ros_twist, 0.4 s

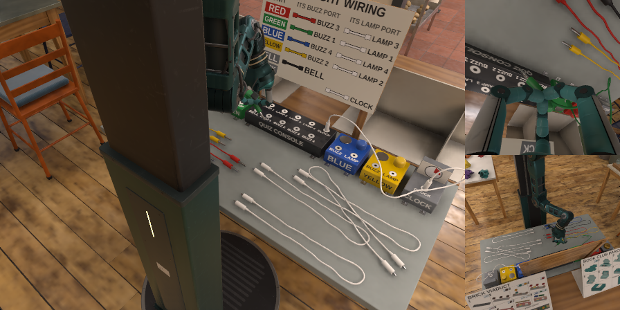R 345 77 124, 10 16 -98, 4 98 17, 0, tips 0 -6 134, 8 5 138, -8 5 138. Base. Camera -417 -411 781, 57 43 -70, 60 -80 1

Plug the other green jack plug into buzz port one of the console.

twist: {linear: {x: 0.075, y: -0.008, z: 0.058}, angular: {x: 0.64, y: -0.09, z: -0.20}}
gripper: {position: 0.016}
thumb: {thumb_x: 0.000, thumb_y: 0.005, thumb_z: -0.004}
index: {index_x: -0.005, index_y: -0.003, index_z: -0.007}
middle: {middle_x: 0.003, middle_y: -0.003, middle_z: -0.007}
cmd_vel: {linear: {x: 0.000, y: 0.000}, angular: {z: 0.000}}
